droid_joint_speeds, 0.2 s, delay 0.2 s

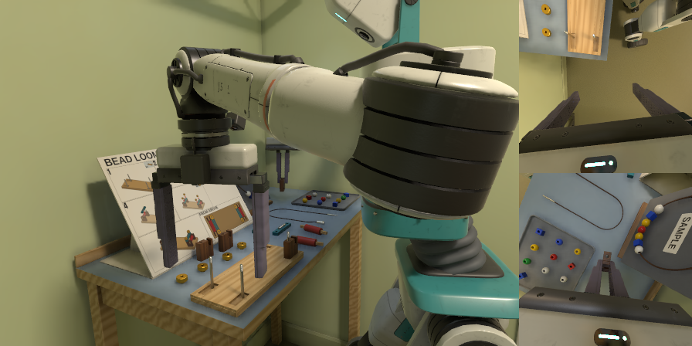R joints 115 80 -123 87 -74 82 -90, 415 -487 88, 0 19 -98, 100 7 1, 15. L joints 62 79 -50 123 93 -103 130, 350 360 149, 0 0 -100, -100 3 0, 128. Torso joints 336. Base. Camera 165 774 358, 26 -95 -18, -97 -26 -4

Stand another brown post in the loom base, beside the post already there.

[-0.03, 0.03, 0.17, 0.81, -0.10, -0.07, 1.05, 0.99, 0.00, 0.00, 0.00, 0.00, 0.00, 0.00, 0.00, 0.00, 0.000, 0.000, 0.000, 0.00]
